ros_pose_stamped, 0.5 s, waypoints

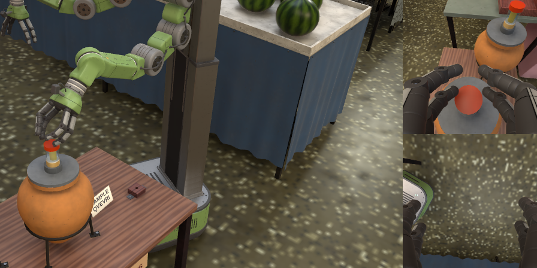R 524 -451 328, 5 4 -100, 56 -83 0, 126, tips 18 -74 147, 18 74 147, -18 74 147, -18 -74 147. L 656 523 458, 66 38 -65, 50 -87 0, 19, tips 18 18 147, 18 -17 146, -18 -24 150, -18 27 150. Base. Camera 935 1762 1344, -45 -69 -56, -87 49 10
right_pose: {position: {x: 0.5239, y: -0.4506, z: 0.3276}, orientation: {x: -0.955, y: -0.294, z: -0.032, w: 0.012}}
right_gripper: {position: 0.1261}
right_thumb: {thumb_x: 0.0184, thumb_y: -0.0738, thumb_z: 0.1467}
right_index: {index_x: 0.0184, index_y: 0.0736, index_z: 0.1467}
right_middle: {middle_x: -0.0184, middle_y: 0.0736, middle_z: 0.1467}
right_ring: {ring_x: -0.0184, ring_y: -0.0736, ring_z: 0.1467}
left_pose: {position: {x: 0.6561, y: 0.5231, z: 0.4580}, orientation: {x: -0.877, y: -0.233, z: -0.406, w: 0.108}}
left_gripper: {position: 0.0194}
left_thumb: {thumb_x: 0.0183, thumb_y: 0.0181, thumb_z: 0.1466}
left_index: {index_x: 0.0184, index_y: -0.0174, index_z: 0.1465}
left_middle: {middle_x: -0.0184, middle_y: -0.0240, middle_z: 0.1498}
left_ring: {ring_x: -0.0184, ring_y: 0.0269, ring_z: 0.1497}
base: {forward: 0.0000, left: 0.0000, turn_left: 0.000}

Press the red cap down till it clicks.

right_pose: {position: {x: 0.5225, y: -0.4511, z: 0.3281}, orientation: {x: -0.955, y: -0.294, z: -0.033, w: 0.012}}
left_pose: {position: {x: 0.6403, y: 0.5136, z: 0.4732}, orientation: {x: -0.876, y: -0.233, z: -0.407, w: 0.108}}
left_gripper: {position: 0.0381}
left_thumb: {thumb_x: 0.0183, thumb_y: 0.0288, thumb_z: 0.1467}
left_index: {index_x: 0.0184, index_y: -0.0292, index_z: 0.1465}
left_middle: {middle_x: -0.0184, middle_y: -0.0285, middle_z: 0.1466}
left_ring: {ring_x: -0.0184, ring_y: 0.0287, ring_z: 0.1464}
base: {forward: -0.0001, left: 0.0001, turn_left: 0.000}
